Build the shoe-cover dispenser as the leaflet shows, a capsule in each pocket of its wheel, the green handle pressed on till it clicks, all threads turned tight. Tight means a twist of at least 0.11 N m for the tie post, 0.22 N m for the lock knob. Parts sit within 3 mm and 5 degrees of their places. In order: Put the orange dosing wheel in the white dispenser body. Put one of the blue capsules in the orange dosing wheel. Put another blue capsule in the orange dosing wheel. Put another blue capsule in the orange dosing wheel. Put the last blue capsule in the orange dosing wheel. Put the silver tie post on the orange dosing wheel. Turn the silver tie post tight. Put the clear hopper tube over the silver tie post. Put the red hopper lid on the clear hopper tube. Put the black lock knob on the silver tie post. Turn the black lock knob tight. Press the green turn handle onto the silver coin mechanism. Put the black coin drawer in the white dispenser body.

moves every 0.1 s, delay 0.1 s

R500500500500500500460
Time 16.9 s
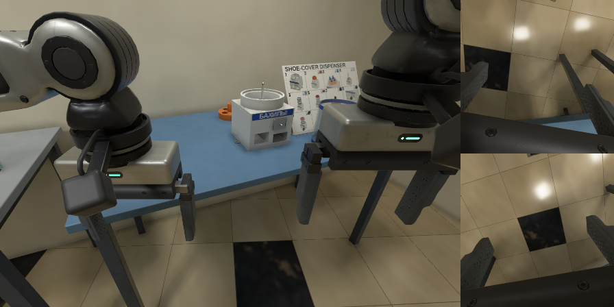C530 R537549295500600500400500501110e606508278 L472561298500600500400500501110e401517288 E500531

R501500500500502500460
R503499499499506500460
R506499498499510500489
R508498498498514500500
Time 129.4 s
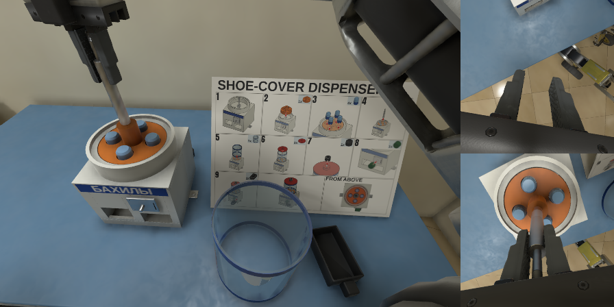C544 R452539332500600500590500456017e519495307 L424535282512598513573500432030e378505220 E480544

R500501500500553500500
R500501500500554500500
R500501500500552500500
R500501500500536500500
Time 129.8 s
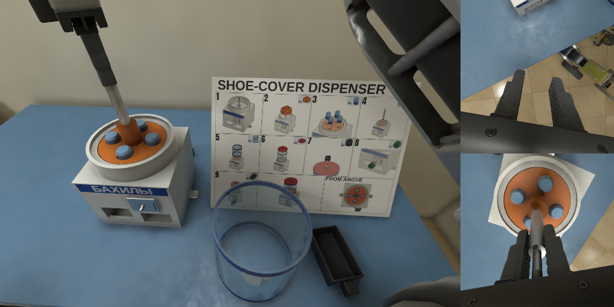C544 R452539332500600500542500409017e519492305 L424535282512598513573500432030e378505220 E480544

R500501500500515500500
R500501500500503500500
hold
R500501500500500500511
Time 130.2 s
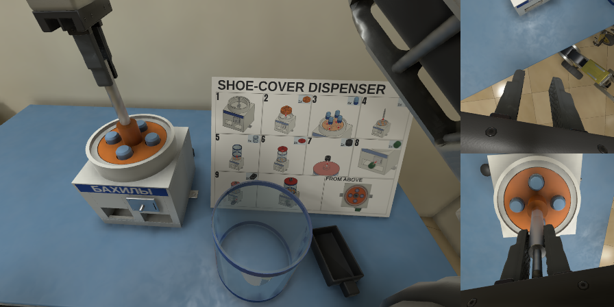C544 R452539332500600500511500401017e518491304 L424535282512598513573500432030e378505220 E480544

hold
hold
hold
R500499500500498500500
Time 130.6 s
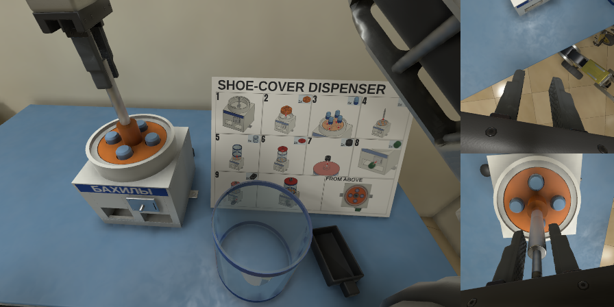C544 R452539331500600500511500401028e518491304 L424535282512598513573500432030e378505220 E480544

R500499500500482500500
R500500500500461500500
R501500500500449500500
R500500500500447500500
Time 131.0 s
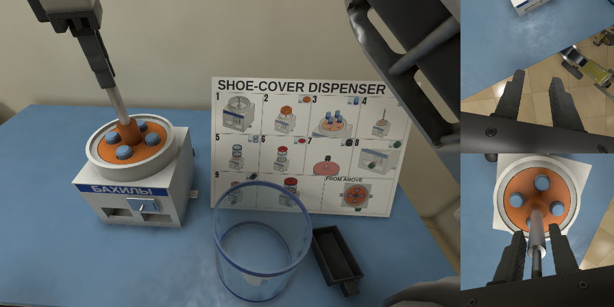C544 R452539331500600500546500411028e518492305 L424535282512598513573500432030e378505220 E480544

R500500500500447500500
R500500500500447500500
R500500500500446500500
R500500500500446500500
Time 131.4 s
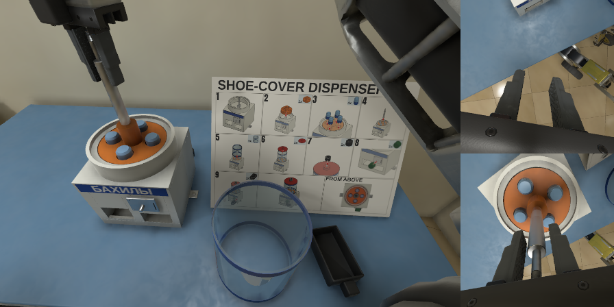C544 R452539331500600500598500479028e519496308 L424535282512598513573500432030e378505220 E480544

R500500500500446500500
R500500500500447500500
R500501500500447500500
R500500500500447500500
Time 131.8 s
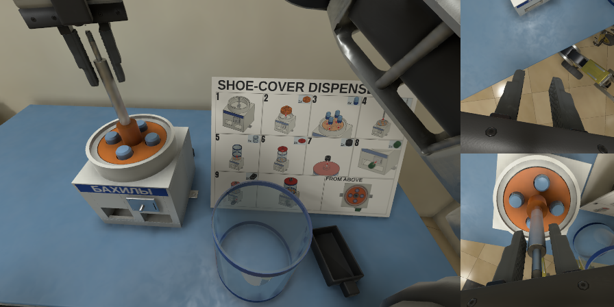C544 R452539331500600500589500546028e519497309 L424535282512598513573500432030e378505220 E480544

R500500500500446500500
R500500500500446500500
R500500500500446500500e500501501
R500500500500447500500
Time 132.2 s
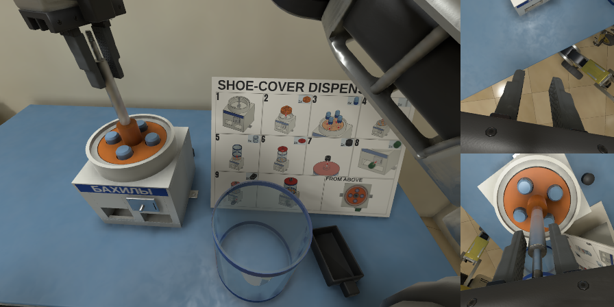C544 R452539331500600500530500595028e519500310 L424535282512598513573500432030e378505220 E480544

R500500500500447500500
R500500500500446500500
R500500500499446500500
R500500500500447500500
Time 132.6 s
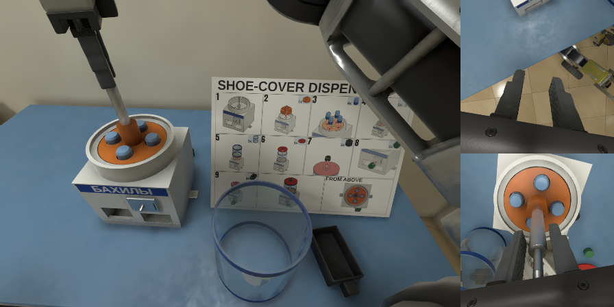C544 R452539331500600500445500584028e519501311 L424535282512598513573500432030e378505220 E480544

R500500500500447500500
R500500500500446500500
R499500500500446500500
R500500500500448500500
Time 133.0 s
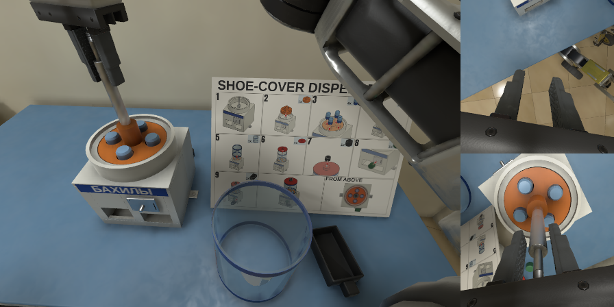C544 R452539331500600500405500530028e519503312 L424535282512598513573500432030e378505220 E480544

R500500500500464500500
R500501500500485500500
hold
R500500500500500500472
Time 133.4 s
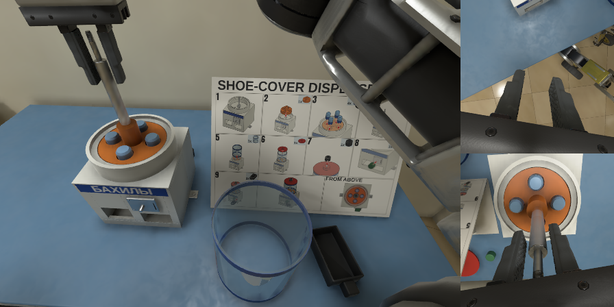C544 R452539331500600500401500489028e519504312 L424535282512598513573500432030e378505220 E480544

hold
hold
hold
R500500500500502500500
R500500500500518500500
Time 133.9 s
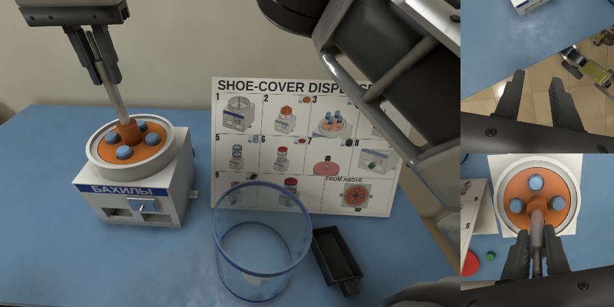C544 R452539331500600500401500489017e519504312 L424535282512598513573500432030e378505220 E480544

R500500500500538500500
R500500500500550500500
R500500500500553500500
R501500500500554500500e501494498
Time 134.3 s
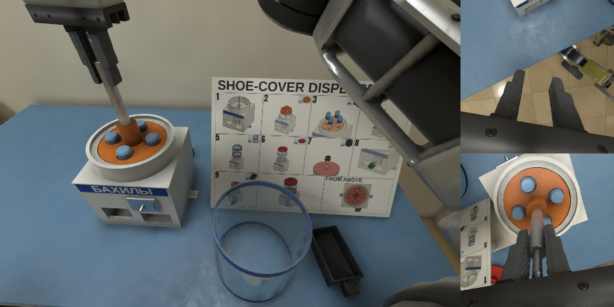C544 R452539331500600500410500543017e519503312 L424535282512598513573500432030e378505220 E480544

R501500500500554500500
R501500500500554500500
R501500500500553500500
R501500500500553500500
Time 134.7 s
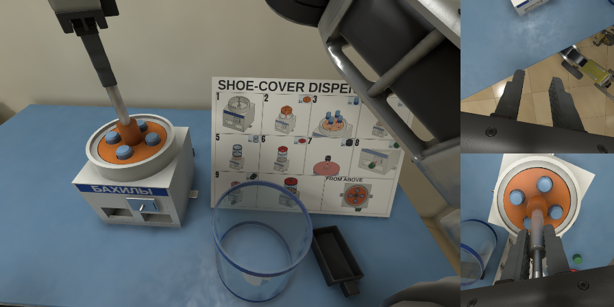C544 R452539331500600500467500594017e519501311 L424535282512598513573500432030e378505220 E480544

R501500500500554500500
R501500500500554500500
R501500500500554500500
R501500500500554500500
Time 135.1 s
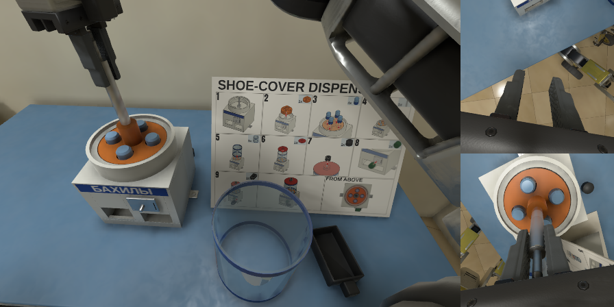C544 R452539332500600500534500594017e519500310 L424535282512598513573500432030e378505220 E480544

R501500499500553500500e501492496
R501500499500553500500
R501500499500554500500
R501500499500554500500
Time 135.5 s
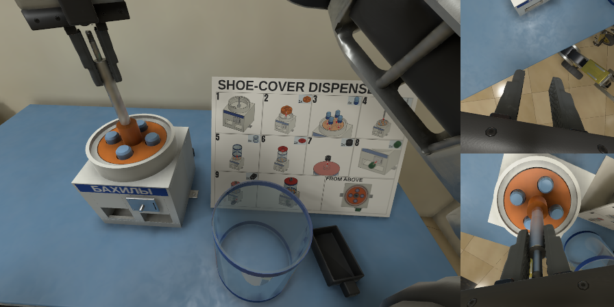C544 R452539332500600500591500542017e519497309 L424535282512598513573500432030e378505220 E480544

R500500499500553500500
R500500499500553500500
R500500499500553500500
R500500499500554500500
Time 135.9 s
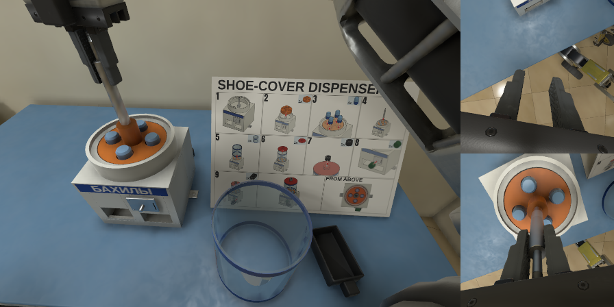C544 R452539332500600500594500466017e519495307 L424535282512598513573500432030e378505220 E480544

R500500499500554500500
R500500499500553500500
R500500500500552500500
R500500500500536500500
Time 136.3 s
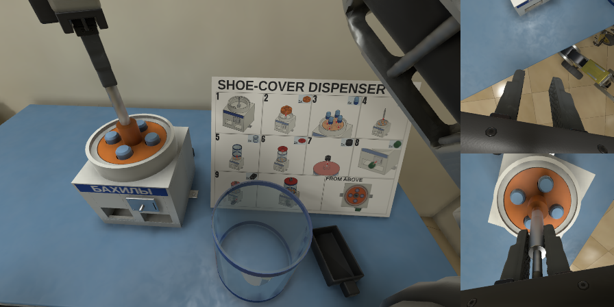C544 R452539331500600500542500409017e519493306 L424535282512598513573500432030e378505220 E480544

R500500500500515500500
R500500500500503500500
hold
R500500500500500500511
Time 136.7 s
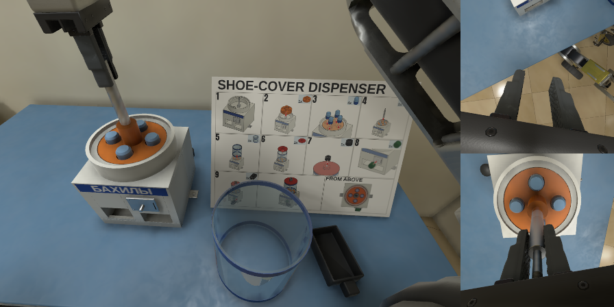C544 R452539331500600500511500401017e519492305 L424535282512598513573500432030e378505220 E480544

hold
hold
hold
R500500500500498500500
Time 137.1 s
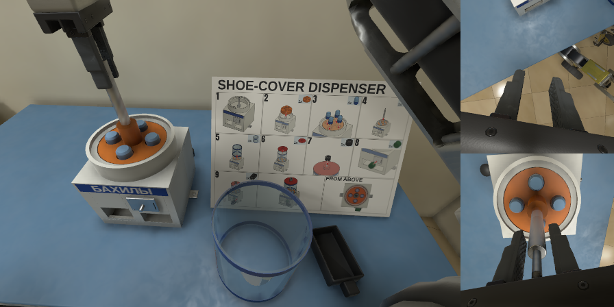C544 R452539331500600500511500401028e519492305 L424535282512598513573500432030e378505220 E480544

R500500500500482500500
R500500500500462500500
R500500500500450500500
R500500500500447500500e501503503
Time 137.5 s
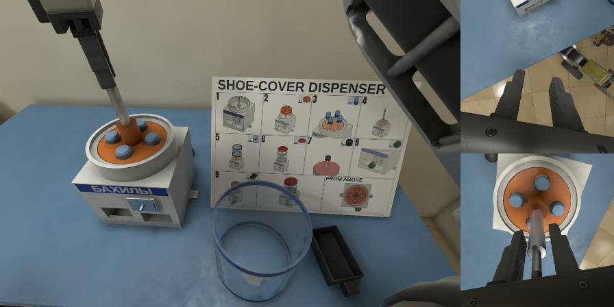C544 R452539331500600500546500411028e519493306 L424535282512598513573500432030e378505220 E480544

R500500500500446500500
R500500500500446500500
R500500500500447500500
R500500500500447500500
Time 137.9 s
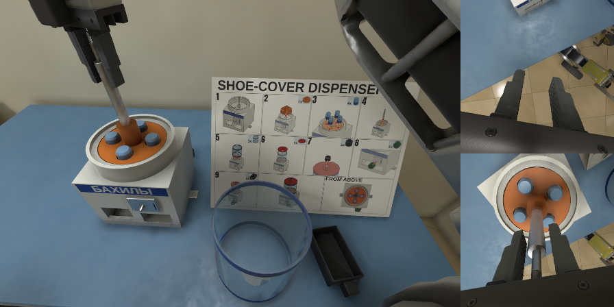C544 R452539331500600500595500470028e519495307 L424535282512598513573500432030e378505220 E480544

R500500500500446500500
R500500500500446500500
R500500500500447500500
R500500500500447500500
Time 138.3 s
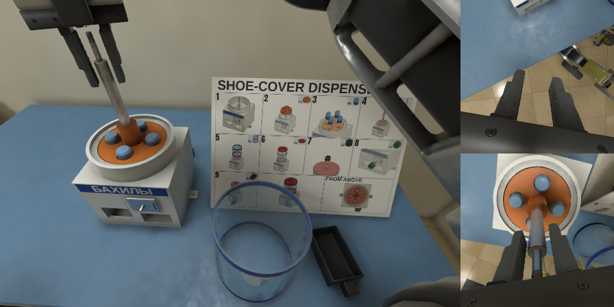C544 R452539331500600500589500546028e519497309 L424535282512598513573500432030e378505220 E480544

R500500500500446500500
R500500500500446500500
R500500500500447500500
R500500500500447500500
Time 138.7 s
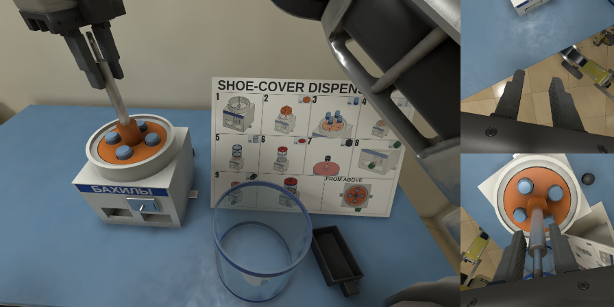C544 R452539331500600500530500595028e519500310 L424535282512598513573500432030e378505220 E480544

R500500500500446500500
R500500500500446500500
R500500500500447500500
R500500500500447500500
